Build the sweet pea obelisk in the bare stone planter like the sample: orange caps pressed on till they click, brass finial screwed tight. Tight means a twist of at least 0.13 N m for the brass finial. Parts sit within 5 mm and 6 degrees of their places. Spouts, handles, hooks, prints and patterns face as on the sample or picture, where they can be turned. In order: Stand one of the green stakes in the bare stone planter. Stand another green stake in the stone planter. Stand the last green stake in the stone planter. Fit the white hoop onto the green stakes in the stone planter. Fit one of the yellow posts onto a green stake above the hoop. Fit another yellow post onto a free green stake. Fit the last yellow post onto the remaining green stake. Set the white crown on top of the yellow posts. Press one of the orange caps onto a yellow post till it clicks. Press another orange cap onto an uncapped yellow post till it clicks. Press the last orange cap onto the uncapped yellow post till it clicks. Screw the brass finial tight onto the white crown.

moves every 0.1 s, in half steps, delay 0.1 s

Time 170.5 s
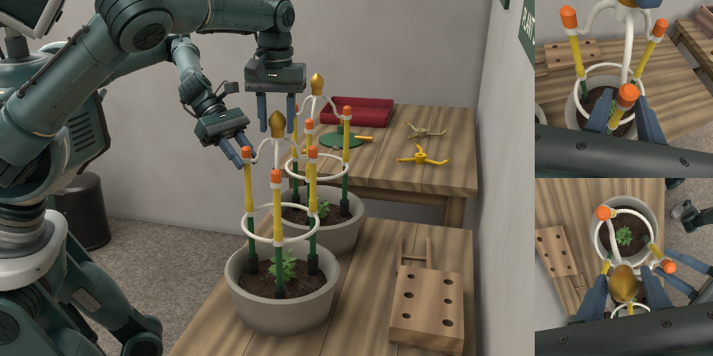C525 R499584490500600500403500523043e451521435 L483607501553560440425499434030e433562606

R501444508 L476474537500500500510
R499424515 L470468555
R499416524 L468468566
R496418529 L470472567e422482549
R496430527 L476478561e428486541
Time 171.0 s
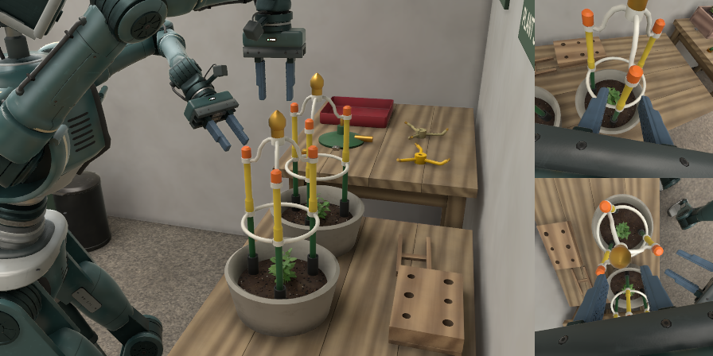C525 R499565495500600500403500523043e448518441 L476600515553560440425500434040e418557617

R496448519 L485484544
R498468511 L491492527
R500488504 L498498511
hold
hold
